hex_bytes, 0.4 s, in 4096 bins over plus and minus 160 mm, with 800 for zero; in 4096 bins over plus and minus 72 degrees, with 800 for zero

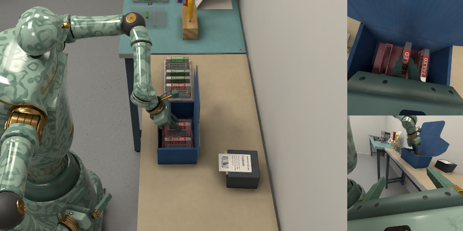R -259 1284 775, 49 7 87, 80 -42 -42, 110. L 16 1288 1078, 58 82 2, 2 1 -100, 15. Base. Camera 1375, 0 75 66, 100 0 0

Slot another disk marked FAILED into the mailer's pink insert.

8008008008008008000007767FF8BE800800800FFF800800800
